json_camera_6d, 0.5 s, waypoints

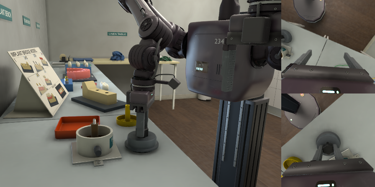R 5 105 688, -2 97 23, -24 21 -95, 34. L 194 -4 390, -2 97 23, 58 20 -79, 110. Base. Camera 310, 2 -97 -23
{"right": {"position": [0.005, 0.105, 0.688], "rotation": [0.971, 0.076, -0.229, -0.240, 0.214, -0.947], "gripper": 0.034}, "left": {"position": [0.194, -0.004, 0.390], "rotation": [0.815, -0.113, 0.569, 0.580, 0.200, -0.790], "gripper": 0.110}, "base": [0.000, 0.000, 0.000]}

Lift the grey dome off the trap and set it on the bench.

{"right": {"position": [0.004, 0.105, 0.687], "rotation": [0.971, 0.075, -0.227, -0.238, 0.218, -0.946], "gripper": 0.046}, "left": {"position": [0.194, -0.003, 0.389], "rotation": [0.814, -0.113, 0.569, 0.580, 0.200, -0.790], "gripper": 0.110}, "base": [-0.001, 0.000, 0.000]}
